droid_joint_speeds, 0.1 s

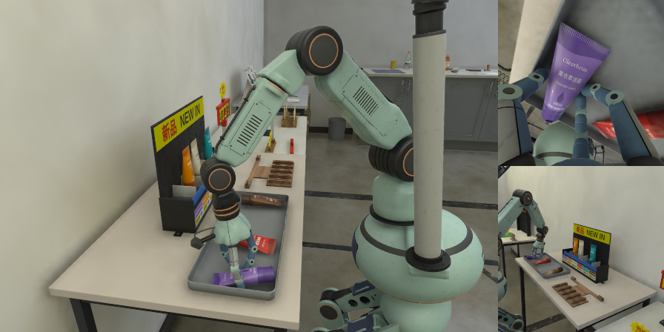R joints -40 31 105 3 46 107, 291 319 22, -23 1 -97, 34 -94 -9, 38, tips 0 -63 147, 8 5 146, -8 5 147. Torso joints 209. Base. Camera 29 900 567, 35 -85 -39, -93 -38 -1

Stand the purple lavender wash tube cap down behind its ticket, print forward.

[0.00, 0.00, 0.00, 0.00, 0.00, 0.00, 0.81, 0.000, 0.064, 0.005, -0.016, -0.010, -0.005, 0.015, -0.010, -0.005, 0.000, 0.000, 0.000, 0.00]
